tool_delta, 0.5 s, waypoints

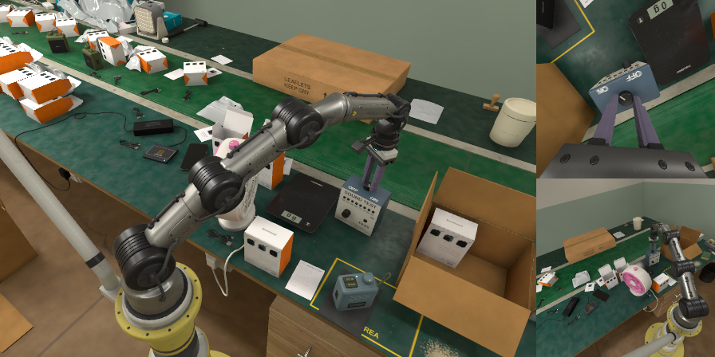R 305 648 696, 0 100 0, -37 0 93, 26. Camera 1552, 2 68 74, 100 -3 0

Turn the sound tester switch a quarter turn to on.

R500499500500500463518
